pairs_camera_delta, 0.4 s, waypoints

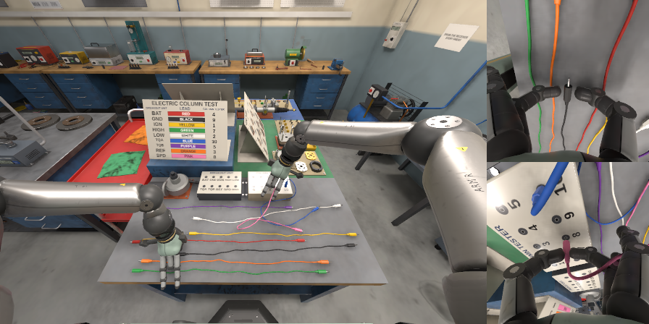R 127 97 758, -28 66 69, -26 64 -72, 5, tips 0 -14 129, 23 78 145, 0 9 132, -23 78 145. L -245 353 618, 2 79 62, -5 -61 79, 18, tips 0 19 129, 23 -100 131, 0 -17 130, -23 -100 131. Base. Head 0 44. Camera 691, 0 -72 -70

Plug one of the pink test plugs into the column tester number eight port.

R: position x=+0 y=+7 z=+6 grip=-5 thumb thumb_x=+0 thumb_y=+18 thumb_z=-13 index index_x=+0 index_y=+1 index_z=+0 middle middle_x=+0 middle_y=-28 middle_z=-23 ring ring_x=+0 ring_y=+0 ring_z=+0 | L: position x=+1 y=+3 z=+3 grip=-1 thumb thumb_x=+0 thumb_y=+0 thumb_z=+0 index index_x=+0 index_y=-3 index_z=-3 middle middle_x=+0 middle_y=-1 middle_z=+0 ring ring_x=+0 ring_y=-3 ring_z=-3 | base forward=+0 left=+0 turn_left=+0.0 | head pan=-0.1 tilt=+0.0
